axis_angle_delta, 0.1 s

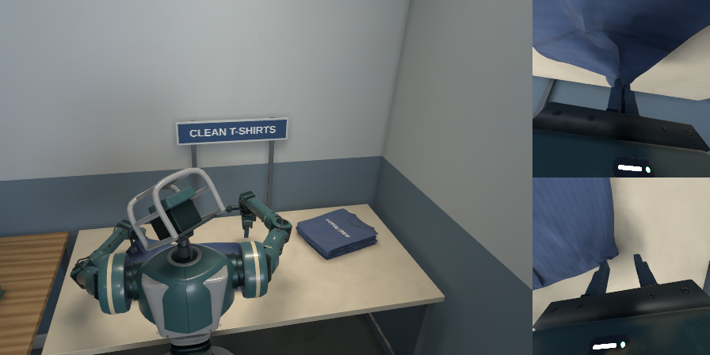R 646 -285 888, 18 0 -98, 98 -5 18, 44. L 704 230 862, 67 -8 -74, 13 99 0, 2. Base. Camera -985 -22 2045, 87 -19 -46, -19 -98 3

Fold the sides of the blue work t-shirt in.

right position: -0.1 0.4 -0.3; rotation: 0.07 0.69 -0.72 0.7
left position: 0.0 0.0 0.0; gripper: 0.1
base: 0.0 0.0 0.0
